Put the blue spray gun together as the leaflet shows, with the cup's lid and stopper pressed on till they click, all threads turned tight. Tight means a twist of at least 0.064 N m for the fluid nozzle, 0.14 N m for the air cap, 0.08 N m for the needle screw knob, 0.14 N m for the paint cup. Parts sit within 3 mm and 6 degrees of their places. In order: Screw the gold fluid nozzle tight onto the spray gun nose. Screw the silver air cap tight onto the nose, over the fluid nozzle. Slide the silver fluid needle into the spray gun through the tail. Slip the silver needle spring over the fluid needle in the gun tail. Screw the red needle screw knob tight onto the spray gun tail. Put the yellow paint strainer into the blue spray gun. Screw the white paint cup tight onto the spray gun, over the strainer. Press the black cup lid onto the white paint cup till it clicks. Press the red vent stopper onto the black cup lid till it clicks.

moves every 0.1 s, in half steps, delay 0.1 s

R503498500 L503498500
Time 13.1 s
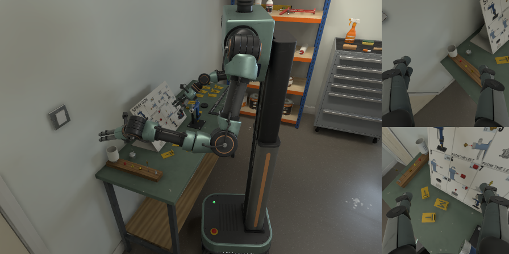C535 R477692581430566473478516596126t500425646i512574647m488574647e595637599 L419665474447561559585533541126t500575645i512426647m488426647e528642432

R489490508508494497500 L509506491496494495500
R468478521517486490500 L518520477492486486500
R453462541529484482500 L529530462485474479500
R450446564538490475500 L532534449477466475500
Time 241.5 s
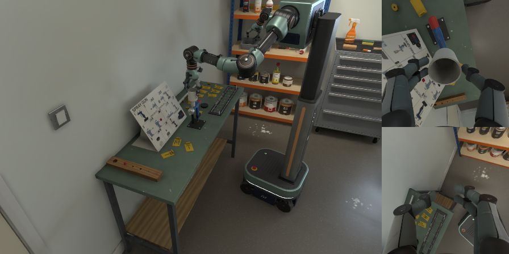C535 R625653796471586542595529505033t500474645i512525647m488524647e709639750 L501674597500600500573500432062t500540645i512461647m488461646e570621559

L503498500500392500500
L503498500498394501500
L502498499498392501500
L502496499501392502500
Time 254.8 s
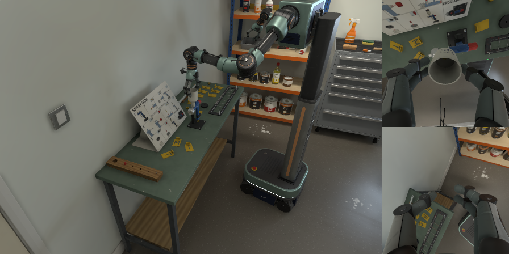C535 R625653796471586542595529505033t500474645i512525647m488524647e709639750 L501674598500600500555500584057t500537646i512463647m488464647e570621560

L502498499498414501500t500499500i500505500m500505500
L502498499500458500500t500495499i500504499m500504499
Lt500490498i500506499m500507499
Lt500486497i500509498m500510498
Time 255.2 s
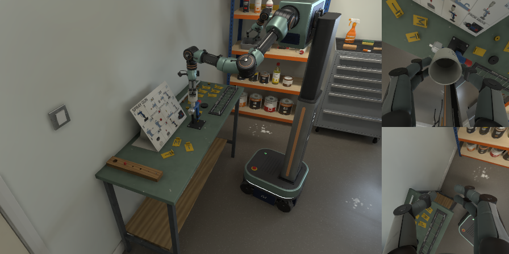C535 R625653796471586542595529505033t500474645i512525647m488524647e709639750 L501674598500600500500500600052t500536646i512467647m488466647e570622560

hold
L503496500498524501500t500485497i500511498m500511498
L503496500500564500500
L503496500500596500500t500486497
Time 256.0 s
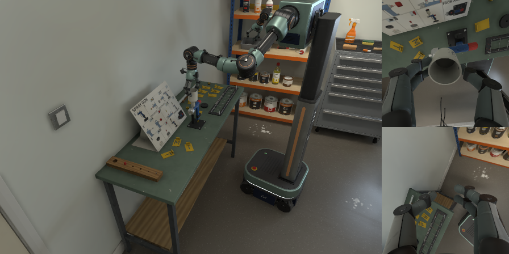C535 R625653796471586542595529505033t500474645i512525647m488524647e709639750 L501675598500600499570500572050t500534645i512467647m488467646e570622560

L503496498502606499500
L503496498502608499500
L502496499500608500500
L502496499500608500500
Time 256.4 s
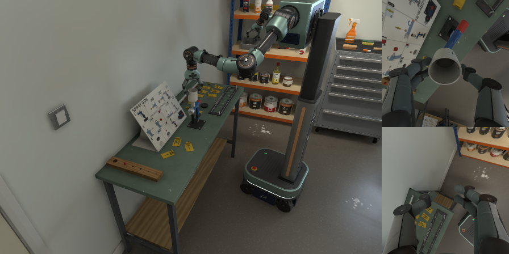C535 R625653796471586542595529505033t500474645i512525647m488524647e709639750 L501675597500600500600500502050t500534645i512467647m488467646e570621559

L502496499500606500500
L502496499500606500500
L502496499500608500500
L502496499500608500500
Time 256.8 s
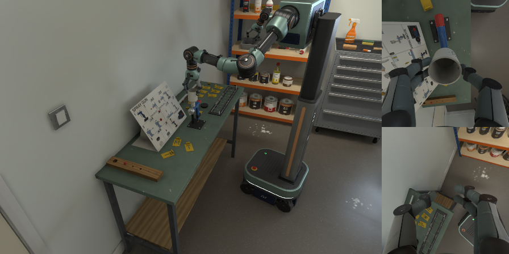C535 R625653796471586542595529505033t500474645i512525647m488524647e709639750 L501675597500600500573500432050t500534645i512467647m488467646e570621559

L502496499500608500500
L502496499500606500500
L502496499500606500500
L502496499500608500500
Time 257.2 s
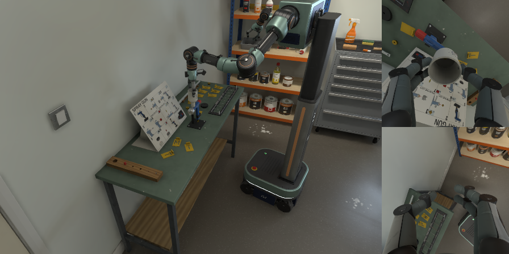C535 R625653796471586542595529505033t500474645i512525647m488524647e709639750 L500675597500600500505500400050t500534645i512467647m488467646e570621559

L502496499500608500500
L502496499500606500500
L503496500500606500500
L503496500500610500500
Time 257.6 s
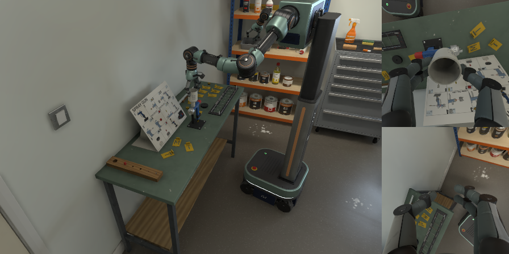C535 R625653796471586542595529505033t500474645i512525647m488524647e709639750 L500675597500600500435500424050t500534645i512467647m488467646e570621559

L504498499500610500500
L503498498500612500500
L505498496498612501500
L502498496498586501500
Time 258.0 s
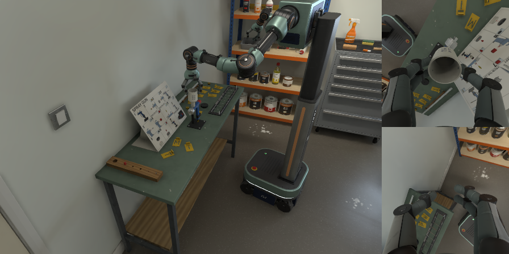C535 R625653796471586542595529505033t500474645i512525647m488524647e709639750 L500675598500600500400500492050t500534645i512466647m488468646e570622560

L502498496500548500500
hold
hold
hold
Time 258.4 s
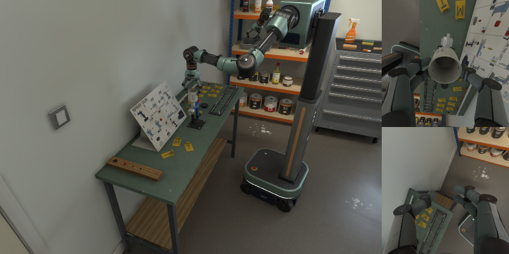C535 R625653796471586542595529505033t500474645i512525647m488524647e709639750 L500674598500600500405500530050t500534645i512466647m488468646e570622560

L502498496t500493499i500507499m500505499
L503498498t500501500i500501500m500501500
Lt500502500i500498500m500498500
L502498499t500502500i500497500m500497500
Lt500503500i500496500m500496500
L503494500t500505500i500495500m500494500
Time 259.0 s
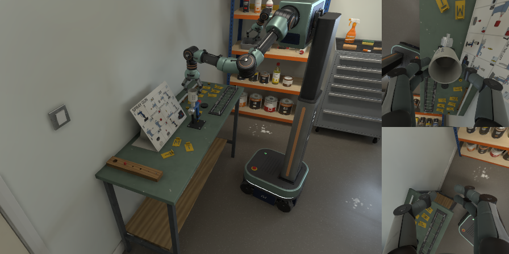C535 R625653796471586542595529505033t500474645i512525647m488524647e709639750 L500674598500600500405500531054t500536645i512464647m488466646e570622560

L504476499t500504500i500497500
L504456499500498500500t500504500i500498500m500496500
L503444500t500506500i500494500m500493500
L504444505500498500500
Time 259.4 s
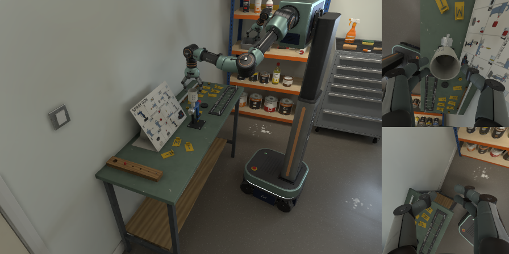C535 R625653796471586542595529505033t500474645i512525647m488524647e709639750 L501670598500600500405500530063t500540645i512460647m488461646e570620559

L513462528499490506500t500504500
L523486555499484513500
L532516581504476519500
L535542596510472520500
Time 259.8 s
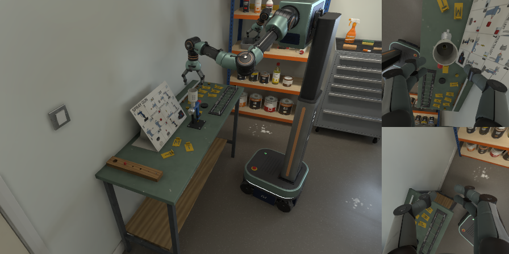C535 R625653796471586542595529505033t500474645i512525647m488524647e709639749 L502663604496600500403496524073t500545645i512455647m488456646e569619559

L533556600515470521500
L530562599519470523500
L524568594521468522500
L519574587522468516500
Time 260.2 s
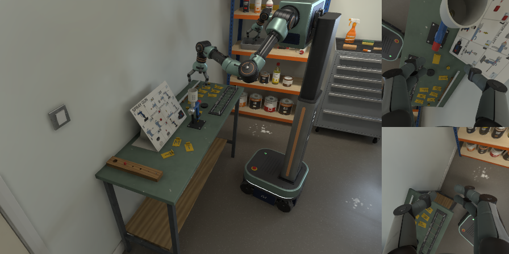C535 R625653796471586542595529505033t500474645i512525647m488524647e709639749 L508673624480598507402480502074t500546645i512455647m488455646e577634568

L516582580520472507500
L514590577518472501500
L515592575515472497500
L517588574514474492500
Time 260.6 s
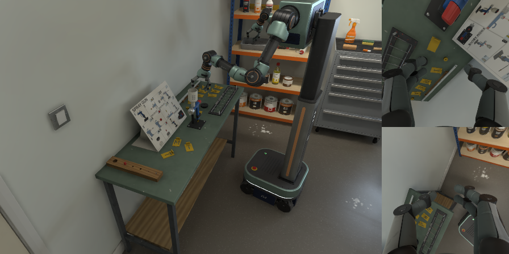C535 R625653796471586542595529505033t500474645i512525647m488524647e709639750 L512691642471595515406475477074t500546645i512455647m488455646e590649584

L523584580515474487500
L527576584515472484500
L531568586517472483500
L530564582517472483500
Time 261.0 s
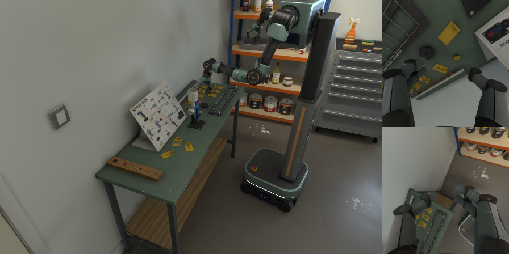C535 R625653796471586542595529505033t500474645i512525647m488524647e709639749 L516709659476595519411486457074t500546645i512455647m488455646e595654603

L523562562513478488500
L514558537507486493500
L508554514
L503542500
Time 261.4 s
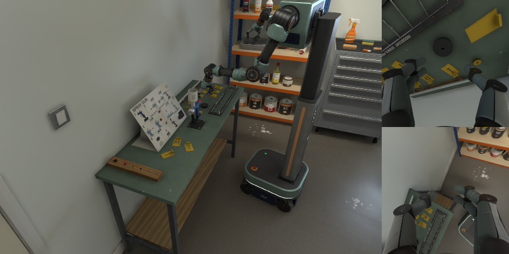C535 R625653796471586542595529505033t500474645i512525647m488524647e709639750 L521722673482595524418499442074t500546645i512455647m488455646e596654614

L502524496
L500508497
hold
hold
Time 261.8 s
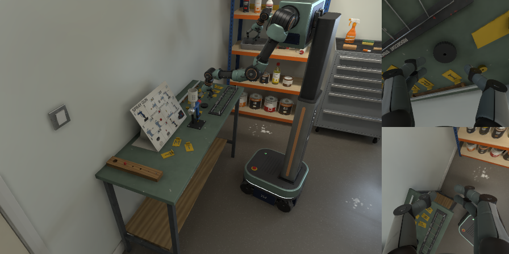C535 R625653796471586542595529505033t500474645i512525647m488524647e709639750 L521729673482595525419500442074t500546645i512455647m488455646e596653616

hold
hold
hold
L499500496
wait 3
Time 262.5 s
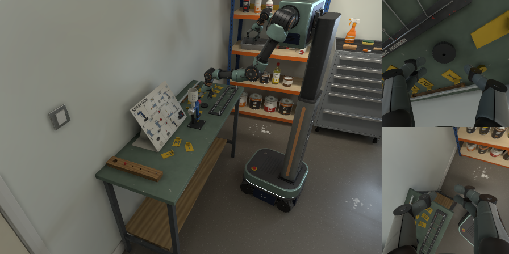C535 R625653796471586542595529505033t500474645i512525647m488524647e709639750 L521729673482595524419500442074t500546645i512455647m488455646e595653615

L503518500503500500500
L504536502
L504544499
L502540499
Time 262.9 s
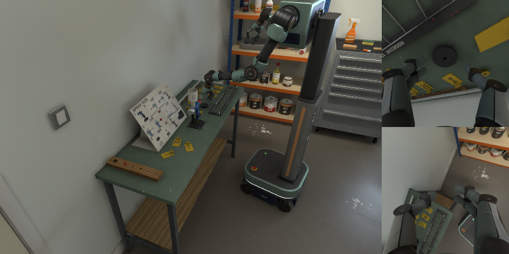C535 R625653796471586542595530505033t500474645i512525647m488524647e709639750 L521734674482595526419500442074t500546645i512455647m488455646e595653616

L502532499
L502522499
L502512499
hold
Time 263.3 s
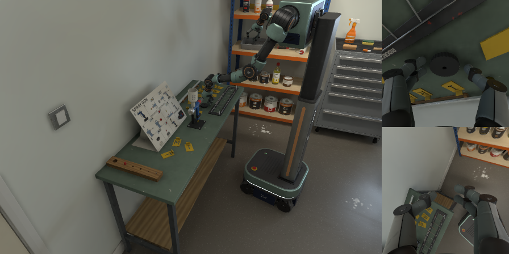C535 R625653796471586542595530505033t500474645i512525647m488524647e709639750 L521740674482595526419500442074t500546645i512455647m488455646e592652618

hold
Lt500496500i500504500m500504500
Lt500488500i500512500m500512500
Lt500488500m500512500
Lt500488500i500512500m500512500
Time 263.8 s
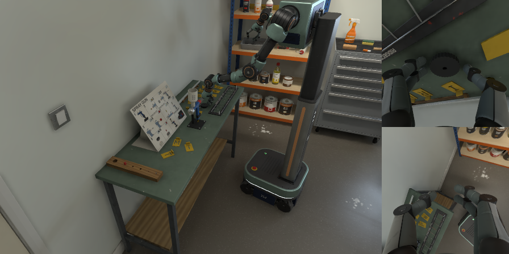C535 R625653796471586542595530505033t500474645i512525647m488524647e709639750 L521740674482595526419501442067t500542646i512456647m488459646e592651619

Lt500495500i500511500m500505500
Lt500501500i500505500m500499500
Lt500495499i500503500m500504500
Lt500484496i500510498m500512498
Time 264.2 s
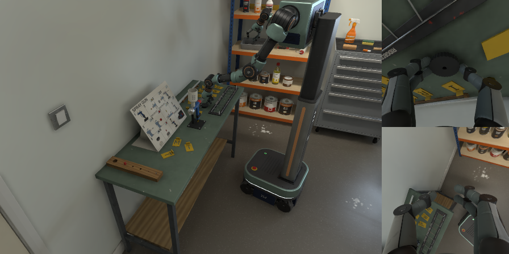C535 R625653796471586542595530505033t500474645i512525647m488524647e709639750 L521740674482595526419501442053t500535646i512465647m488465647e592651619

Lt500474492i500517496m500519495
Lt500473491i500521495m500521494
Lt500474491i500522495m500522494
hold
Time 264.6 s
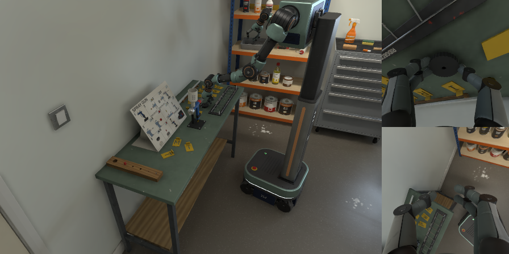C535 R625653796471586542595530505033t500474645i512525647m488524647e709639750 L521740674482595526419501442049t500532645i512465646m488467646e592651619

Lt500474492
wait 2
L501486494
L501470494498502501500
L500456493498500501500
L499448488498496501500
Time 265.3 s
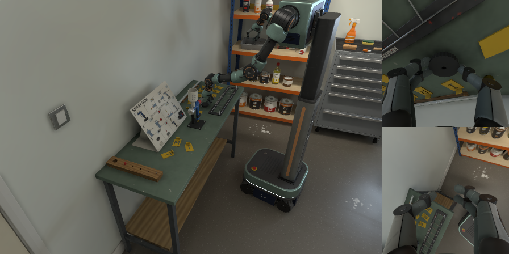C535 R625653796471586542595529505033t500474645i512525647m488524647e709639750 L521738673482595525418500442049t500532645i512465646m488467646e593652618

L490440470499486498500
L479430451502474499500
L469422431503464500500
L464416423504456502500
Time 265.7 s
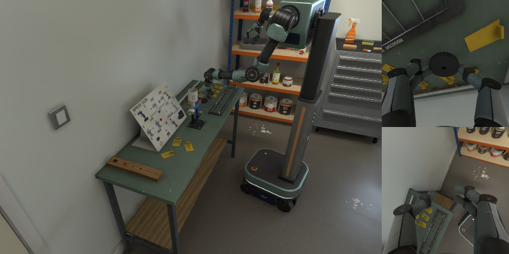C535 R625653796471586542595530505033t500474645i512525647m488524647e709639750 L519726668480595523424500435049t500532645i512465646m488467646e596654611

L464410423505454504500
L465406429506454505500
L470402435509456506500
L471398440509456506500
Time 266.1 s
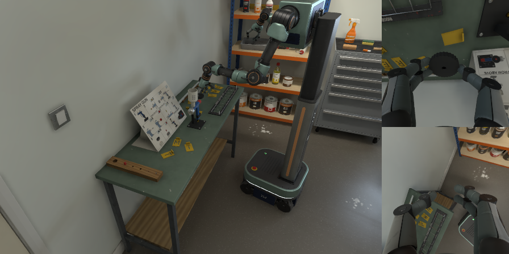C535 R625653796471586542595529505033t500474645i512525647m488524647e709639750 L511707653471594519449501414049t500532645i512465646m488467646e594653597

L474396440509458506500
L475396442509460506500
L476400436508460504500
L477404430506460501500
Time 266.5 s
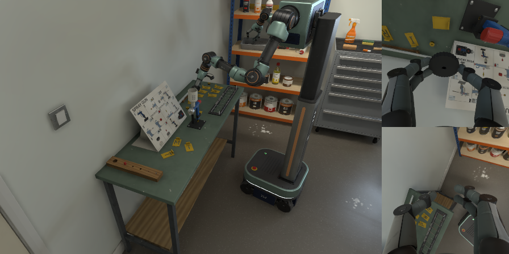C535 R625653796471586542595529505033t500474645i512525647m488524647e709639750 L505686640462591515477506403049t500532645i512465646m488467646e588648582

L478410422502458496500
L478416415500456493500
L480424408497454490500
L484428403496452488500
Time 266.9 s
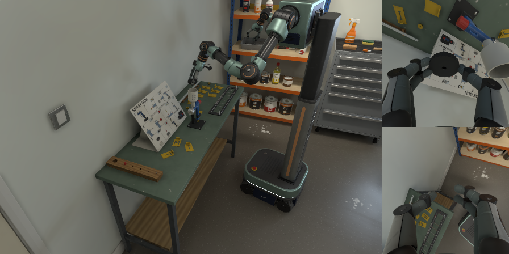C535 R625653796471586542595529505033t500474645i512525647m488524647e709639750 L500667624460592505507508401049t500532645i512465646m488467646e577634567

L489430399495448489500
L491438400495446489500
L495462412496452491500
L498490430495460494500
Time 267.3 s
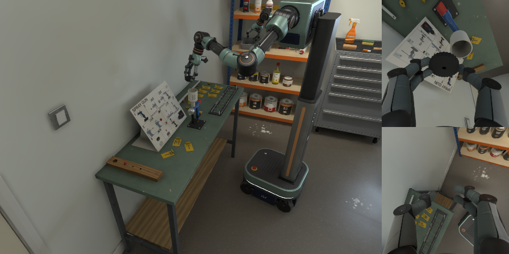C535 R625653796471586542595529505033t500474645i512525647m488524647e709639750 L497653604469594489542503410049t500532645i512465646m488467646e570616555

L501518460498478497500
L501532484499492498500
L503526498
hold
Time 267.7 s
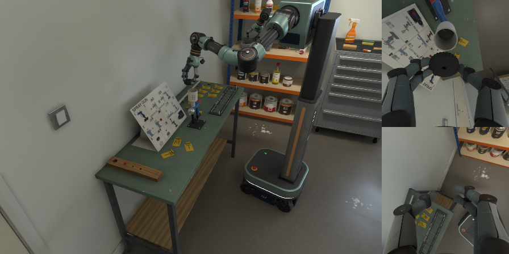C535 R625653796471586542595529505033t500474645i512525647m488524647e709639750 L496655594475595482559500419049t500532645i512465646m488467646e570612553

hold
hold
hold
hold
hold
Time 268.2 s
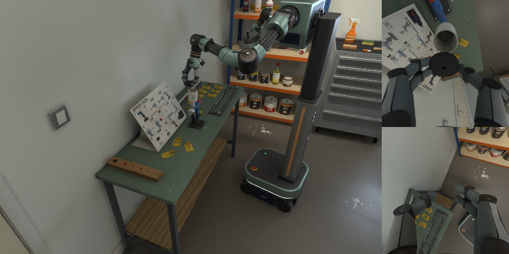C535 R625653796471586542595529505033t500474645i512525647m488524647e709639750 L496657594475595482558500419049t500532645i512465646m488467646e570613553

hold
L506496501
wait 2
L502498499
L506504501
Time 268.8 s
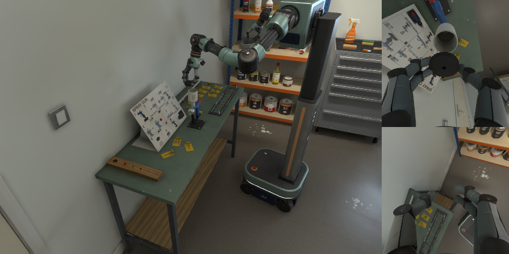C535 R625653796471586542595529505033t500474645i512525647m488524647e709639750 L496657594475595482558500419049t500532645i512465646m488467646e570613553

L514514505501500502500
L519522509
L519526509501500502500
L519526509
